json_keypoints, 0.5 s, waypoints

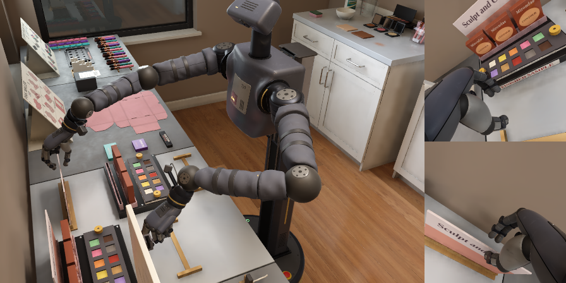R 774 -83 194, 5 0 -100, 100 0 5, 22, tips 15 28 125, 23 66 125, 6 65 125, -10 40 66, -21 39 60. L 542 315 127, 0 0 -100, -99 -17 0, 43, tips 15 -18 125, 24 -76 125, 7 -75 125, -10 -40 66, -22 -39 60. Base. Camera 728 1103 1019, -34 -75 -56, -91 41 1
{"right": {"points": [768.2, -83.3, 313.6, 752.6, -83.1, 192.7, 794.9, -83.3, 194.7], "thumb": [15.0, 27.9, 124.6], "index": [23.4, 65.6, 125.3], "middle": [6.1, 65.0, 125.4], "ring": [-9.8, 40.4, 66.1], "little": [-20.7, 39.3, 59.7]}, "left": {"points": [542.5, 315.7, 247.1, 511.5, 310.0, 127.1, 573.4, 320.4, 127.0], "thumb": [14.8, -17.7, 124.7], "index": [23.9, -75.7, 125.2], "middle": [6.5, -75.3, 125.0], "ring": [-9.7, -40.0, 66.2], "little": [-21.6, -38.9, 59.6]}, "base": [0.0, 0.0, 0.000]}

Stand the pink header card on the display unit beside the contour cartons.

{"right": {"points": [768.0, -83.8, 312.5, 752.5, -83.6, 191.7, 794.8, -83.7, 193.7], "thumb": [15.1, 27.9, 124.6], "index": [23.4, 64.9, 125.3], "middle": [6.1, 64.3, 124.9], "ring": [-9.9, 40.4, 66.0], "little": [-20.4, 39.3, 59.8]}, "left": {"points": [541.9, 330.8, 230.9, 510.9, 325.0, 111.0, 572.7, 335.6, 110.9], "thumb": [14.9, -17.6, 123.9], "index": [23.8, -75.0, 125.2], "middle": [6.5, -75.2, 125.0], "ring": [-9.7, -40.3, 65.6], "little": [-21.5, -38.9, 59.6]}}
